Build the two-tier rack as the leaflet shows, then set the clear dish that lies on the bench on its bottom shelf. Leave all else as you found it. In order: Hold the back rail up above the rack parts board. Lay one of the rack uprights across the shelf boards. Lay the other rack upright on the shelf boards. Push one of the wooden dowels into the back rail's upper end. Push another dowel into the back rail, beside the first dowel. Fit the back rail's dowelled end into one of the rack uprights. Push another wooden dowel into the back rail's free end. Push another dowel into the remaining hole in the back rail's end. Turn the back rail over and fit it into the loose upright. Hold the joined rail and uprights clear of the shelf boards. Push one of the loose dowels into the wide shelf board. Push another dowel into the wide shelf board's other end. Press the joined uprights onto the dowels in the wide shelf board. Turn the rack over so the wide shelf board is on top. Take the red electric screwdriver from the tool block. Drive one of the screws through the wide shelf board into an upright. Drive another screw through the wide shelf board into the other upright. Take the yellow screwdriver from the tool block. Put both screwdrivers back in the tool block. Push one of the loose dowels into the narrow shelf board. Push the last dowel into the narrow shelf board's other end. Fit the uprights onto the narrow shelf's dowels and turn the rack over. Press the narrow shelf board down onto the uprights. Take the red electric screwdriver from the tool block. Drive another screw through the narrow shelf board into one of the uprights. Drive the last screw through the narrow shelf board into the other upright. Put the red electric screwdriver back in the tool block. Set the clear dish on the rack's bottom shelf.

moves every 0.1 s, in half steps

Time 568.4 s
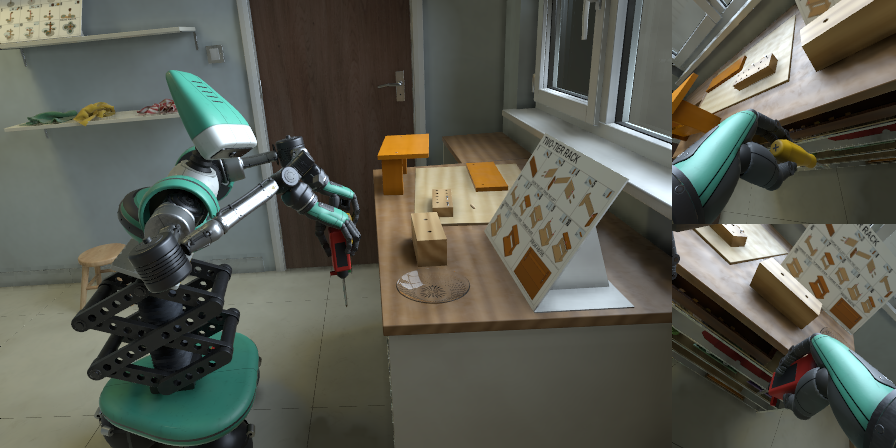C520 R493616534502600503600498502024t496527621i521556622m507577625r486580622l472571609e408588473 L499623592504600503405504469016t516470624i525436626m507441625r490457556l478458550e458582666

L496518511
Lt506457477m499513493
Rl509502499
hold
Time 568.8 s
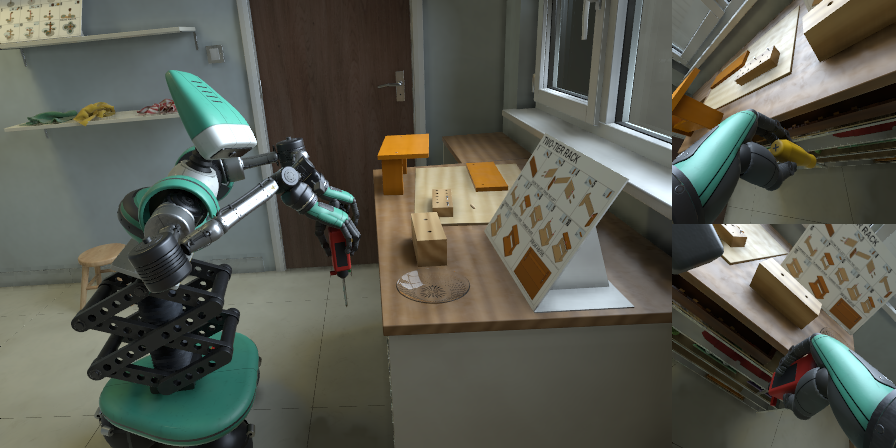C520 R493616534502600503600498502024t496527620i521556622m507577625r486580622l472571609e408588473 L498625593504600506406505467016t516470624i525436626m506441625r490457556l478458550e458583667

hold
hold
R499498498 L498496501
hold
hold
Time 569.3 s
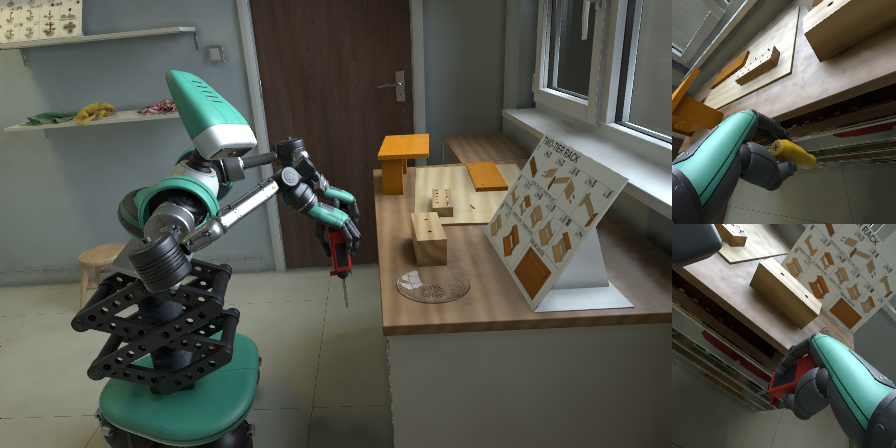C520 R493616534502600503600498502024t496527620i521556622m507577625r487580622l472571609e407588473 L498625593504600506406505467016t516470624i525436626m506441625r490457556l478458550e458583667

hold
R500494500 L498496501
R498484501e503494500 L498486501e496498498
R497474500499500498500e500484500 L498476501e492498496
R496464501e498476501 L497466500500500497500e488490494
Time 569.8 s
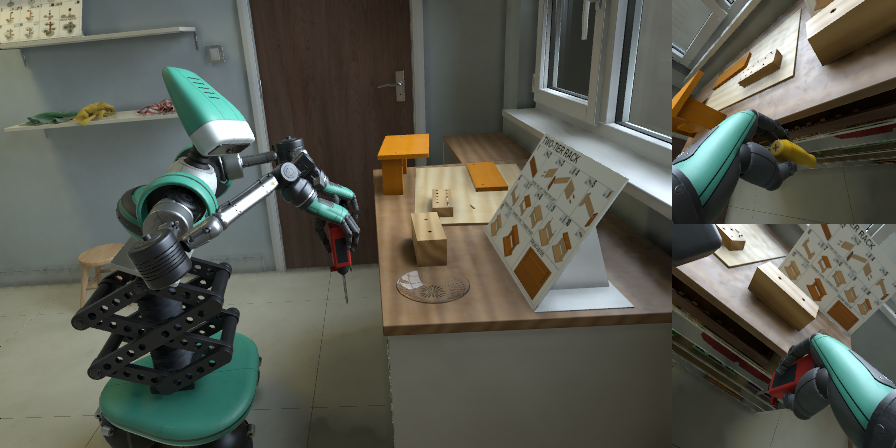C520 R493613533503600502600497502024t496527620i521556622m507577625r487580622l472571609e408587473 L498621593504600506406506467016t516470624i525436626m506441625r490457556l478458550e457582666

R496460501499500498500e498470501 L496462501e485482494
R497454500t514541483l510503499e498466501 L497454500e482472494
R499446498e501468504 L497450500e481470492
R497444500e502468506 L498446501e479466493
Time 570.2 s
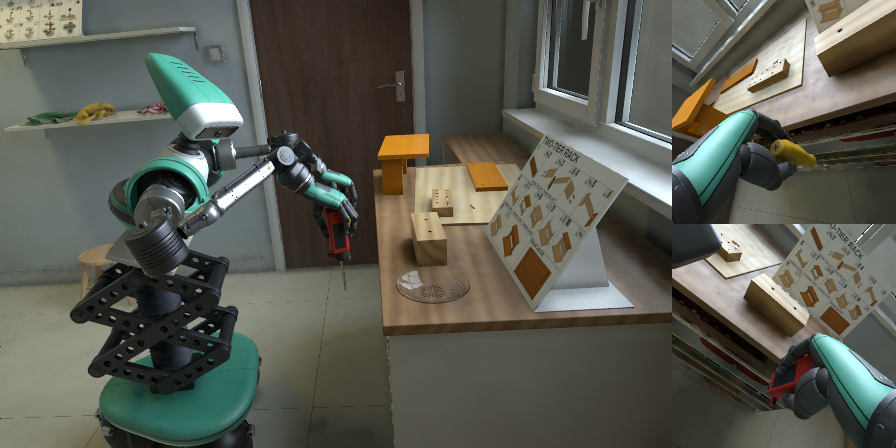C520 R492602534503600503600497502024t496528621i521556622m507577625r487580622l472572609e408580474 L498611593505600506406506467016t516470624i525436626m506441625r490457556l478458550e453577665

R498446501e499466506 L498448501499500498500e479462493
R498450501499500498500e499464506 L498452501e479460493
R498454501e497464505 L499456498e481460492
R500458500e497464505 L500460500e481462492
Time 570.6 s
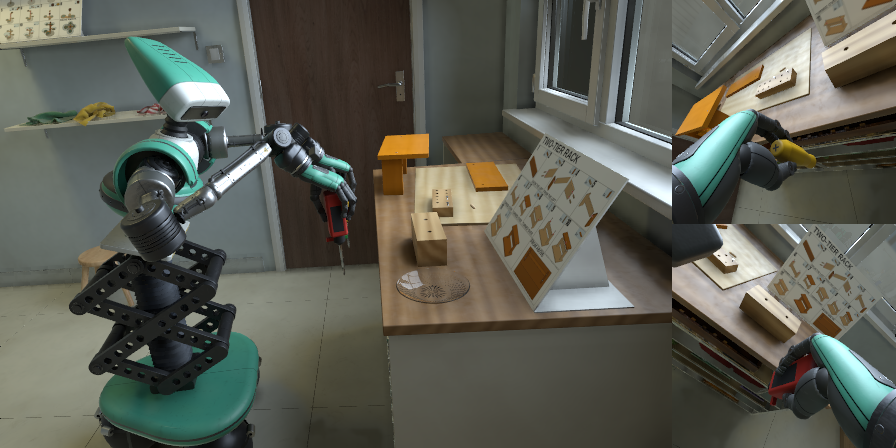C520 R492592534504600502600496502024t496528621i521556622m507577625r487580622l472572609e407572475 L498601593505600505406507467016t516470624i525436626m506441625r490457556l478458550e449569664

R499458498e497464505 L498460501e481462492
R498458501e497464505 L498460501e479460493
R498456501m497474489l510504499e495462507 L498458501e481460492
R498454501e497462505 L498454501e481460492
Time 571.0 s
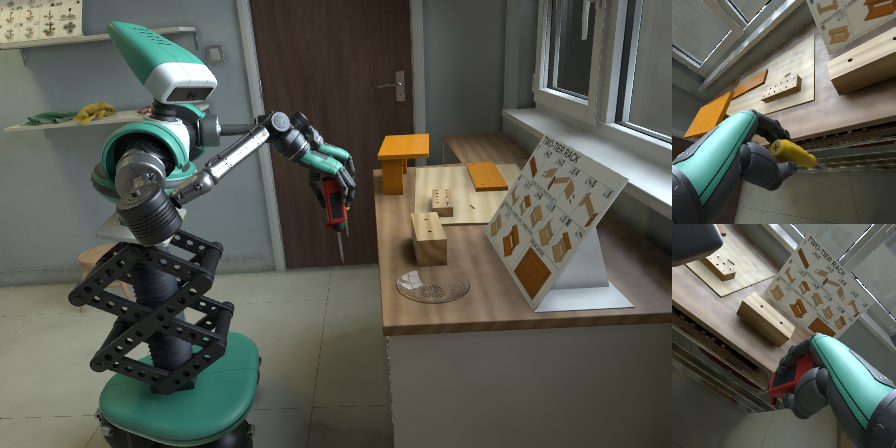C520 R492584534504600502600496502024t496528621i521556623m505577625r487580622l472572609e407564476 L498592593505600506406507467016t516470624i525436626m506441625r490457556l478458550e445560663

R499454498e497462505 L498456501e482460491
R500458500e495464507 L500460500e482462491
R500458500e496464508 L500460500e482460491
R498454501e498462507 L498456501e482460491
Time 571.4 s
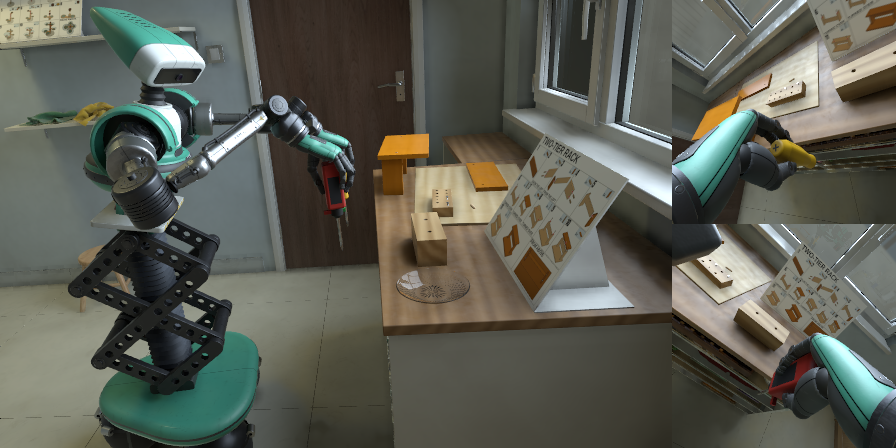C520 R492575534504600502600496503025t497528621i521557623m505577625r486580622l472572609e406557477 L498583593505600505406507467016t516470624i525436626m506441625r490457556l478458550e441552661

R497454500e497462505 L498458501e482462491
R498454501e498462507 L498458501e484462490
R498458501500500500500e498462507 L498460501e484462490
R500458500e498464507 L498460501500500500500e484462490
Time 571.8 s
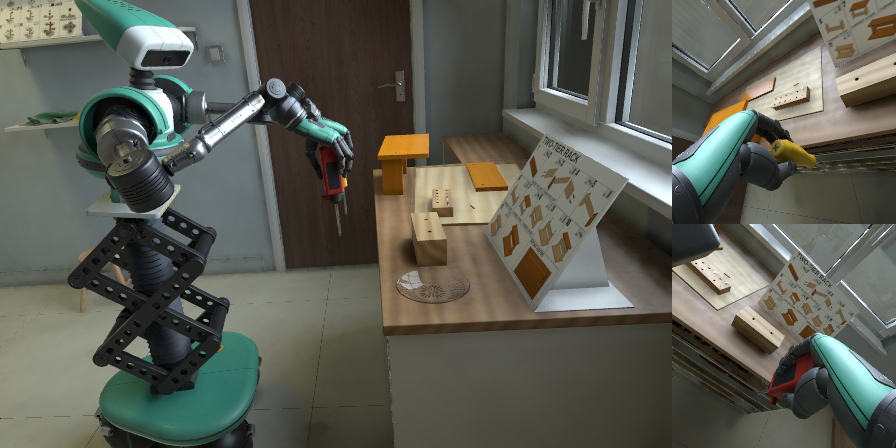C520 R492566534503600502600497502025t497528621i521557623m505577625r486580622l472572609e405548479 L498575593505600505406506467016t516470624i525436626m506441625r490457556l478458550e437544660

R500456500e498462507 L500458500e484462490
R500456500e498462507 L500458500e484462490
R498458501t512540482m500473489r502491498l510504499e498462507 L498458501e484464490
R498456501e498462507 L498458501e484464490
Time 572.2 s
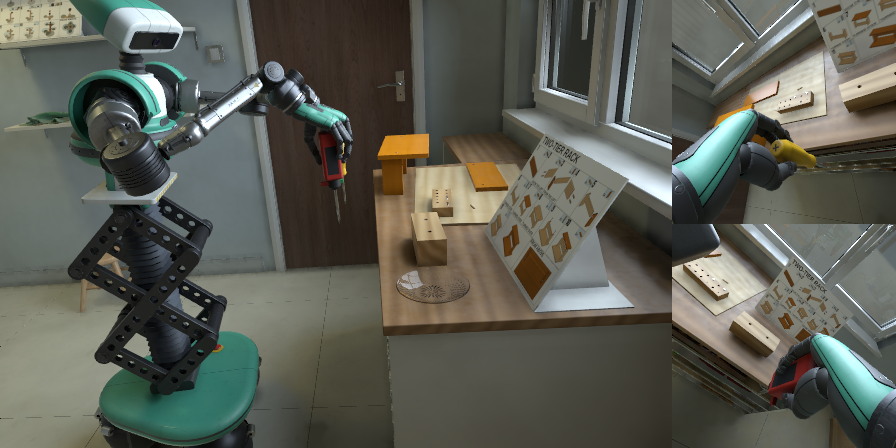C520 R493557534503600502600496502024t497528621i521557623m505577625r487580621l472572610e405541480 L498566593505600506406506467016t516470624i525436626m506441625r490457556l478458550e434536658

R498454501e499462508 L498458501e486464488
R500454500t512539483r501491499l510505498e499462508 L498456501500500500500e486466488
R500456500498500501500e499462508 L500456500e487466487
R500460500e499464508 L500462500e487470487
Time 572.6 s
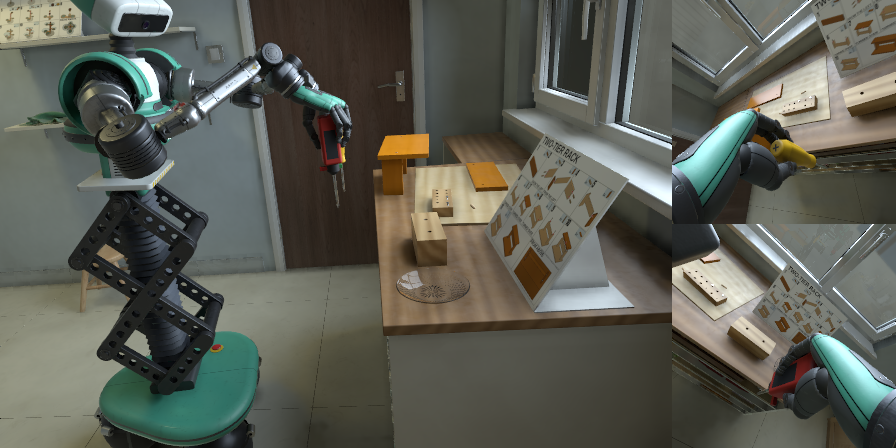C520 R493548534503600502600497502024t496528621i521557623m506577625r487581621l472573609e404533482 L498557593505600506406506467016t516470624i525436626m506441625r490457556l478458550e431529655

R498464501l509503499e498466507 L498468501500500500500e486474488
R498472501e495472507 L498476501e486480488
R500480500e497484505 L498482501500500500500e490492490
R500490500500500500500 Le495504491
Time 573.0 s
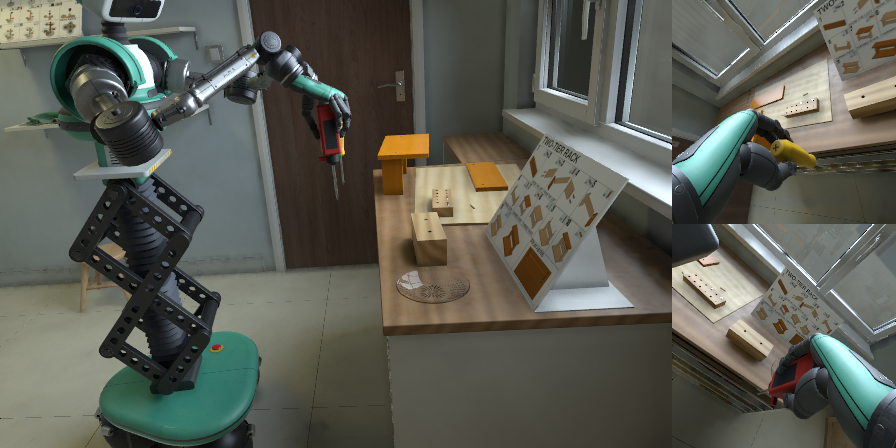C520 R493544534503600502600497502024t496528621i521557623m506577625r487581621l472573609e403527484 L498552593504600506406506467016t516470624i525436626m506441625r490457556l478458550e428524653

hold
R500496500 L500498500500500500500
L500496500
hold
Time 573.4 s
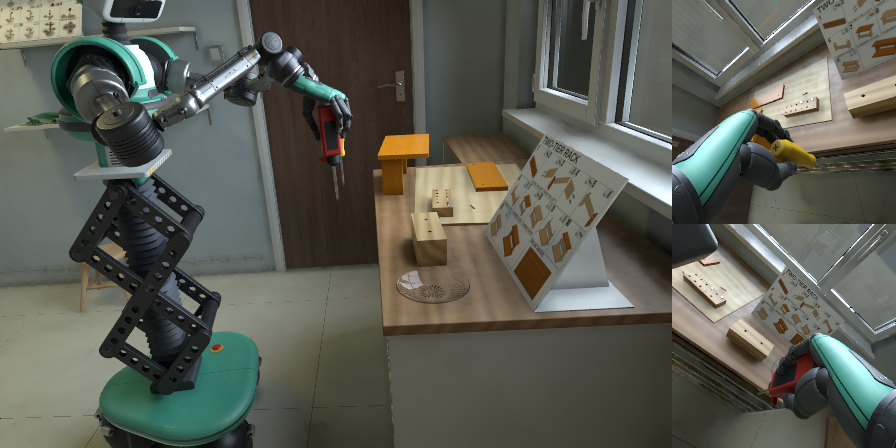C520 R493544534502600502600498503024t496528621i521557623m506577625r487581621l472573609e403527484 L498553593504600506406506467016t516470624i525436626m506441625r490457556l478458550e427526653

Lt507457477m499514492
B501499499
B505497497
B512495494
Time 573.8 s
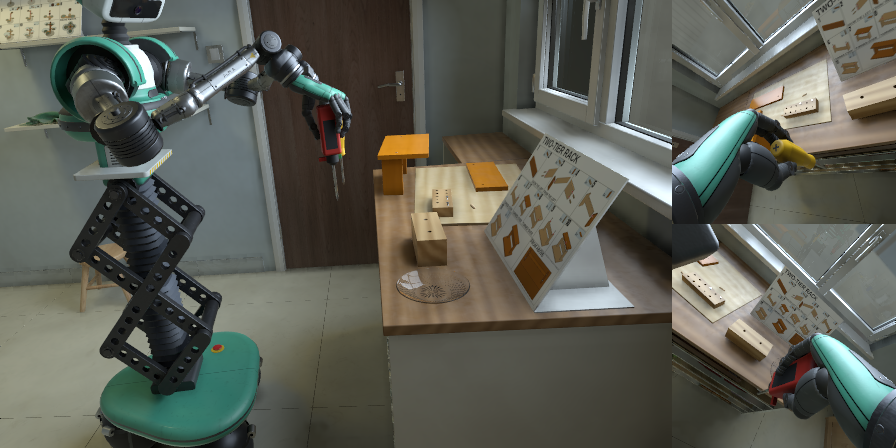C520 R493544532503600502600497502024t496528621i521557623m506577625r487580621l472573609e404527483 L499552592504600506406506467016t516470624i524436626m506441625r490457556l478458550e428525652

B518492492
B523490489
L504500499 B527487487
B532485484
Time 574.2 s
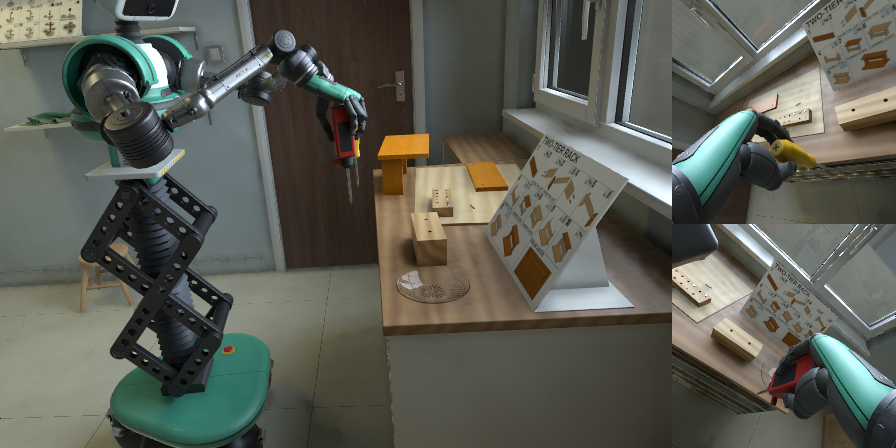C520 R502544524503600502600497498024t496528621i521557623m506577625r487581621l472573609e410527478 L510553583504600505405506471016t516470624i524436626m506441625r490457556l478458550e440525646

B535483483
B537482481
B539482481
B540481480
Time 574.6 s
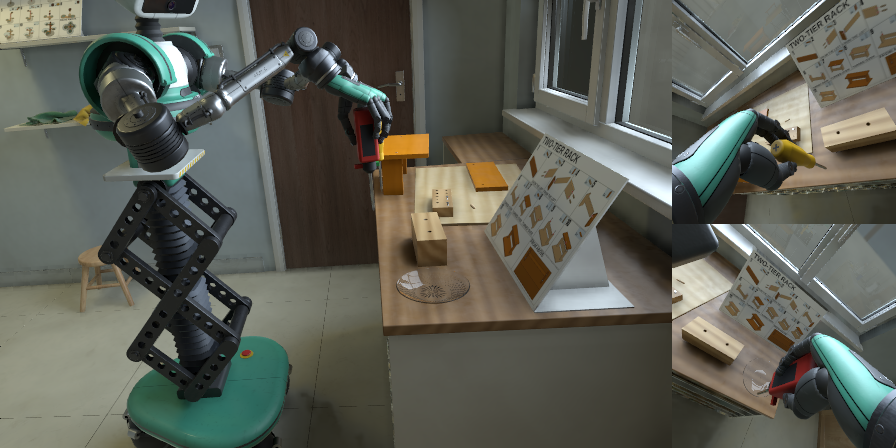C520 R515544509503600502600497493024t496528621i521557623m506577625r487581621l472573609e419527469 L526553568505600505403506476016t516470624i524436626m506441625r490457556l478458550e458525635

B539481480
B538482481
B536483483
R497494503 B533484484
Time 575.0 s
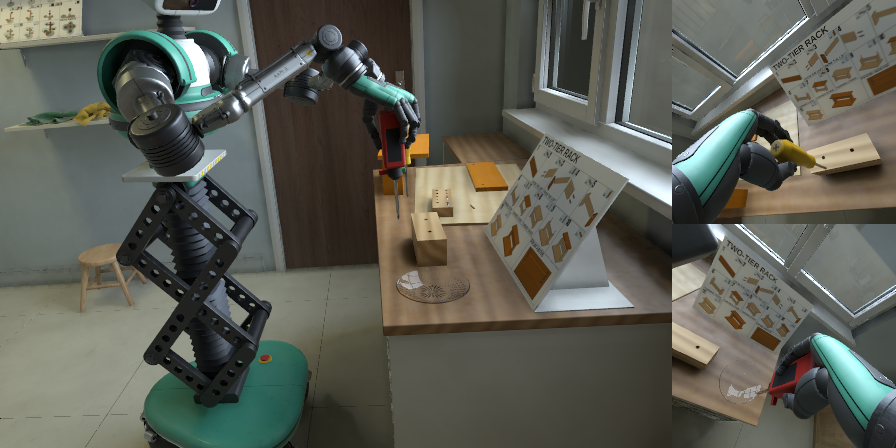C520 R526544494503600502599498488024t496528621i521557623m506577625r487581621l472573609e429527459 L540553552505600505402506481016t516470624i524436626m506441625r490457556l478458550e477525623

B529486485
B525489487
B520491490
B514493493
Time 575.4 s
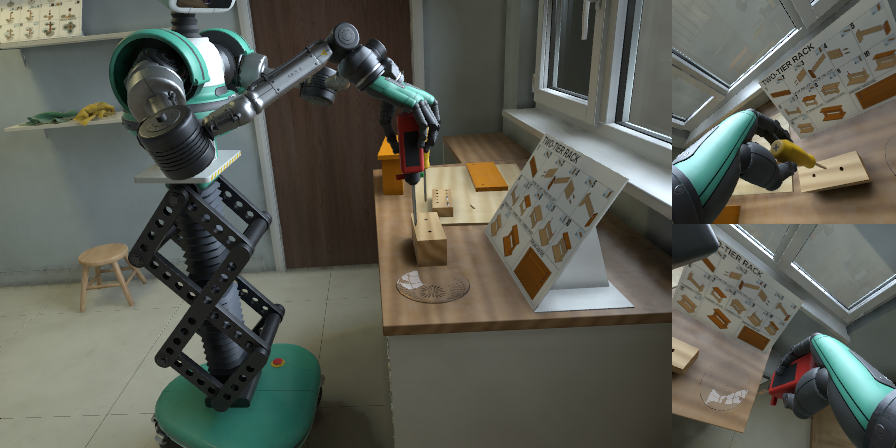C520 R533544484503600502599498484024t496528621i521557623m506577625r487581621l472573609e435527452 L549553541505600505401506485016t516470624i524436626m506441625r490457556l478458550e489525614

B508496496
hold
hold
hold
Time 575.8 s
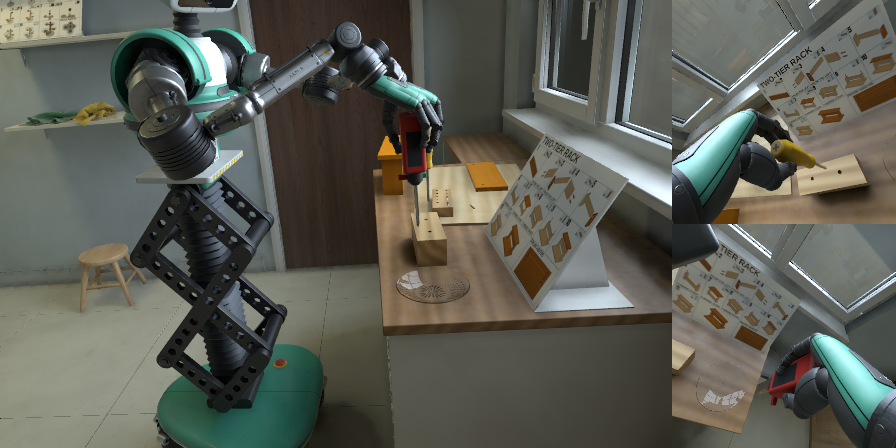C520 R533544483503600502599497484024t496528621i521557623m506577625r487580621l472573609e436527451 L550552540505600505401506485016t516470624i524436626m506441625r490457556l478458550e491525612

hold
hold
L492524499
L481546502500500503500
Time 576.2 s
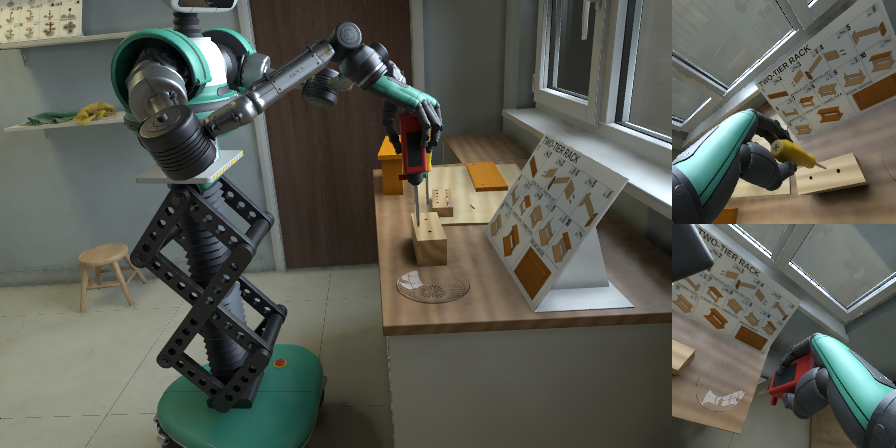C520 R533544483503600502599497484024t496528621i521557623m506577625r487580621l472573609e436527451 L549556540505600505401505485016t516470624i524436626m506441625r490457556l478458550e491526613

L481554502
L488546502
Rt514539484l510503499 L493538501
L497530500
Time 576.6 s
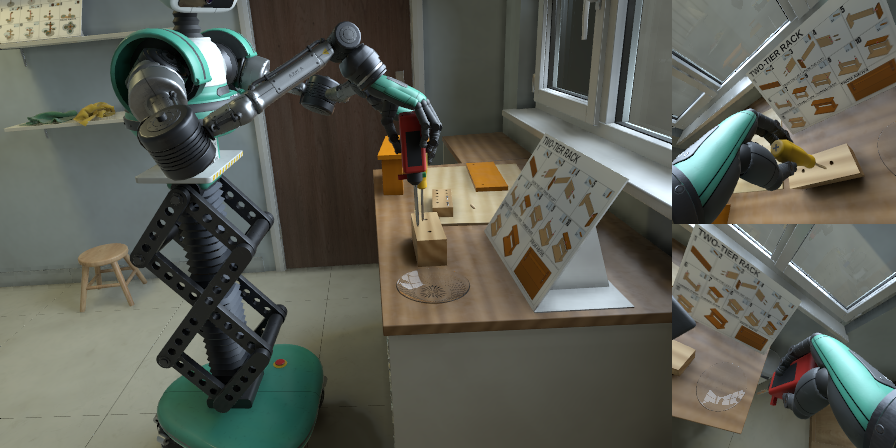C520 R533544483503600502599497484024t497528621i521557623m506577625r487580621l472572609e436527451 L546566540504600505401504485016t516470624i524436626m506441625r490457556l478458550e489532614

L498516501
hold
Rl510505498
hold
L500498500
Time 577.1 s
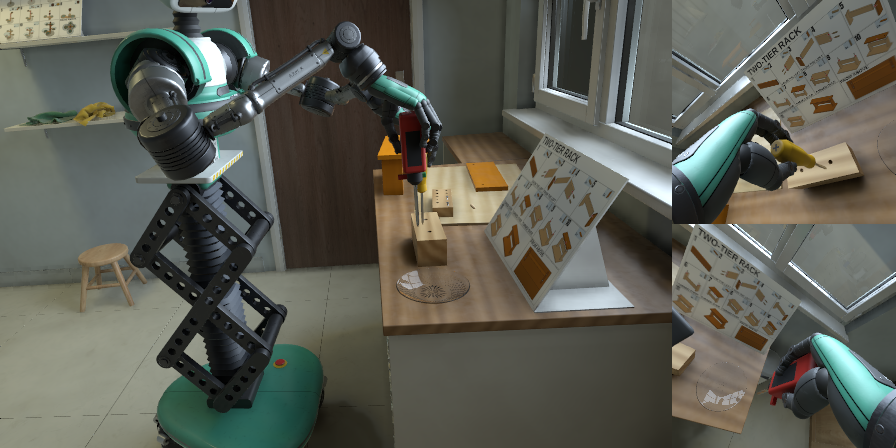C520 R533544483503600502599497484024t497528621i521557623m506577625r487580621l473573609e436527451 L546567541504600505401504485016t516470624i524436626m506441625r490457556l478458550e489533614

Rl510503499 L507502497
L513506494497498500500
L515506493496498501500
L515506496
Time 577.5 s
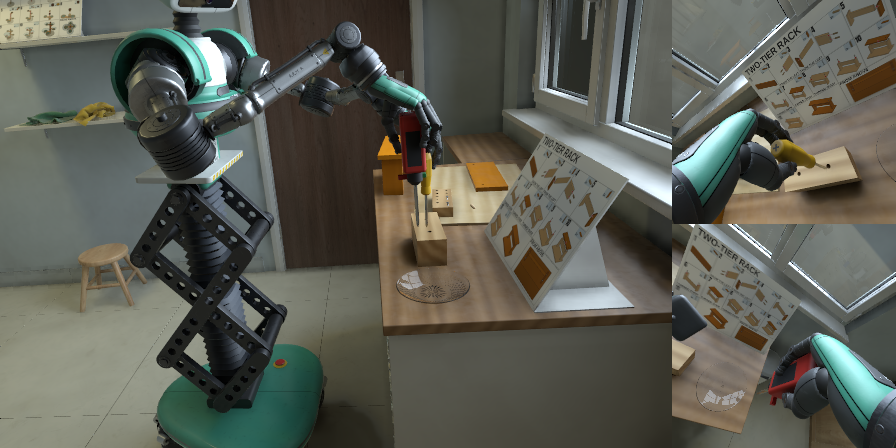C520 R533544483503600502599497484024t497528621i521557623m506577625r487580621l473572609e436527451 L549568539503600503401503484016t516470624i524436626m506441625r490457556l478458550e489533612

L510504497
L504502499
hold
hold
hold
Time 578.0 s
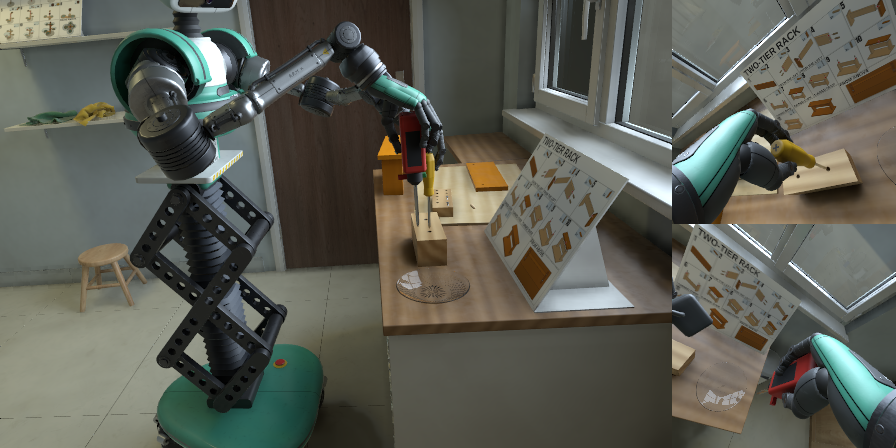C520 R533544483503600502599497484024t497528621i521557623m506577625r487580621l473572609e436527451 L550569539503600503401504484016t516470624i524436626m506441625r490457556l478458550e489533612

L500502500
L500504500
L497506500
L497508500
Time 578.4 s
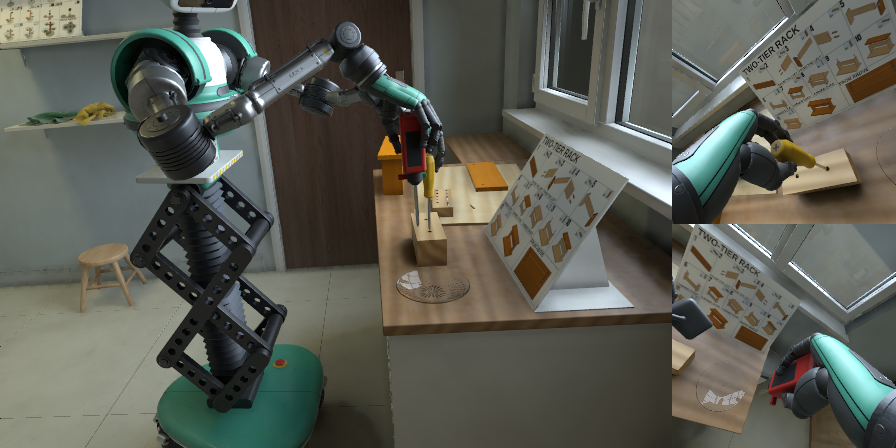C520 R533544483503600502599497484024t497528621i521557623m506577625r487580621l473572609e436527451 L550570539503600503401504484016t516470624i524436626m506441625r490457556l478458550e488533611

L498508501
L500508500
L500508500
L498508501
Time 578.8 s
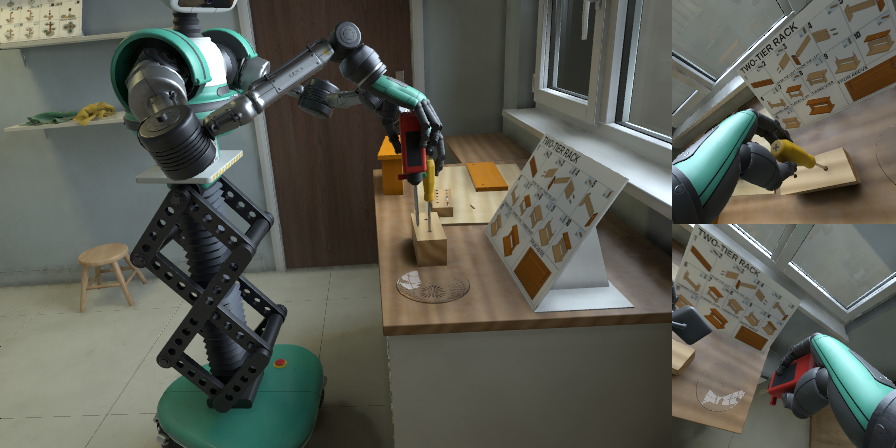C520 R533544483503600502599497484024t497528621i521557623m506577625r487580621l473572609e436527451 L550573539503600503401504484016t516470624i524436626m506441625r490457556l478458550e488534611

L498506501
L498506501
L500508500
L500508500
